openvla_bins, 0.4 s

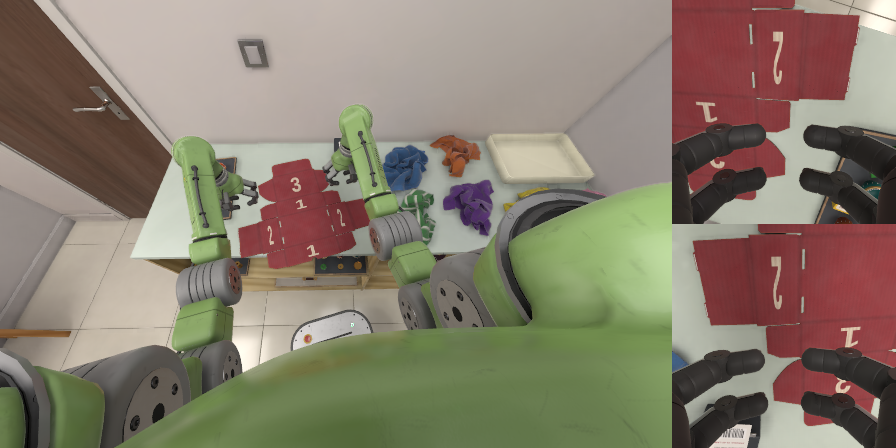R 17 -158 801, -14 41 90, -95 18 -23, 25, tips 18 -21 130, 18 20 130, -18 20 130, -18 -20 130. L -310 -75 759, 9 35 93, -96 29 -2, 25, tips 18 21 131, 18 -21 131, -18 -21 131, -18 20 131. Base. Head -16 62. Camera 822, 0 -46 -89

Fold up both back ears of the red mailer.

128 142 155 128 128 128 51 128 128 128 128 128 128 128 128 128 128 128 128 128 142 155 128 128 128 51 128 128 128 128 128 128 128 128 128 128 128 128 128 128 128 128 128
